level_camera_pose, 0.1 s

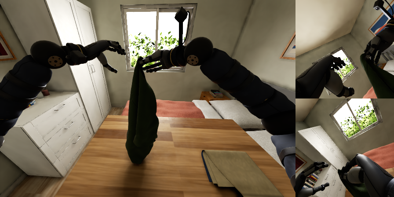R -23 66 446, -93 32 20, 21 0 98, 0, tips 16 40 126, 21 53 126, 8 52 126, -12 47 121, -28 49 109. L -130 65 465, 47 62 62, -38 78 -49, 73, tips 15 -2 124, 21 -91 126, 4 -91 125, -13 -91 121, -27 -92 108. Base. Head 3 29. Camera 667, 0 48 88, 100 0 0
R494517362407532520521500598000t500500500i500500500m500500500r500500500l500500500 L468516366547562562462578451073t500500500i500500500m500500500r500500500l500500500 B500500500 E500500

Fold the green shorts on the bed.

R497512360407531520521500598000t505544475i497474487m496486492 L460516363549567557461574446073t500501500i499500499m501500500r500500501l500498500
